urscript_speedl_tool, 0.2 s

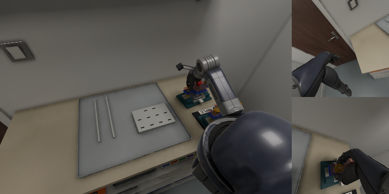R 246 477 579, 0 100 1, 17 -1 99, 28, tips 12 26 124, 25 67 126, 7 71 126, -10 43 56, -22 41 51. L -561 255 -60, 0 100 0, 56 0 -83, 96, tips 15 12 123, 21 -106 124, 4 -106 125, -13 -107 122, -28 -104 102. Base. Head -34 44. Camera 601, 0 70 72, 100 0 0

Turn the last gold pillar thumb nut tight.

speedl(in_tool([0.002, -0.002, 0.000, 0.01, 0.00, -1.46]), a=5) # right
rq_move(163) # right
set_thumb([0.005, -0.004, 0.000]) # right
set_index([0.000, 0.010, 0.000]) # right
set_middle([-0.004, -0.006, -0.005]) # right
set_ring([0.001, -0.007, 0.020]) # right
set_little([0.001, -0.005, 0.016]) # right
speedl(in_tool([0.000, 0.000, 0.000, 0.00, 0.00, 0.00]), a=5) # left
rq_move(0) # left
set_thumb([0.000, 0.000, 0.000]) # left
set_index([0.000, 0.000, 0.000]) # left
set_middle([0.000, 0.000, 0.000]) # left
set_ring([0.000, 0.000, 0.000]) # left
set_little([0.000, 0.000, 0.000]) # left
set_base([0.000, 0.000, 0.00])
set_head([0.00, 0.00])
